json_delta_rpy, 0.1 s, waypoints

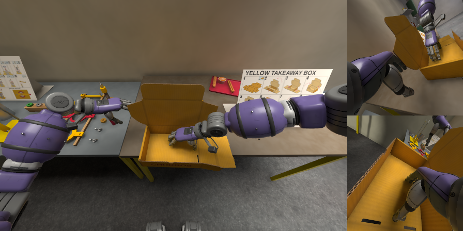R 410 -46 794, 2 3 -100, 24 97 4, 96, tips 16 -14 121, 21 104 125, 4 106 125, -13 107 122. L 498 207 909, 17 -33 -93, -40 84 -37, 62, tips 15 -8 125, 21 -85 126, 4 -85 125, -13 -85 122. Base. Head -1 50. Camera 159 -1 1319, 65 -1 -76, -1 -100 0

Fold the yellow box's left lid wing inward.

{"right": {"position": {"x": -2.6, "y": -3.6, "z": -13.4}, "rotation": {"roll": 0.1, "pitch": 0.5, "yaw": -0.5}, "grip": 0.93, "thumb": {"thumb_x": 3.1, "thumb_y": 7.0, "thumb_z": 1.5}, "index": {"index_x": 0.0, "index_y": 1.4, "index_z": -0.3}, "middle": {"middle_x": -0.5, "middle_y": -10.9, "middle_z": 2.0}, "ring": {"ring_x": 0.1, "ring_y": -0.1, "ring_z": -0.1}}, "left": {"position": {"x": -34.0, "y": -2.6, "z": -1.0}, "rotation": {"roll": 1.3, "pitch": 0.1, "yaw": -3.4}, "grip": 0.66, "index": {"index_x": 0.1, "index_y": -0.9, "index_z": -0.1}, "middle": {"middle_x": -0.1, "middle_y": -0.9, "middle_z": 0.7}, "ring": {"ring_x": 0.0, "ring_y": -0.2, "ring_z": 0.0}}, "base": {"forward": 0.3, "left": -0.5, "turn_left": 0.0}}
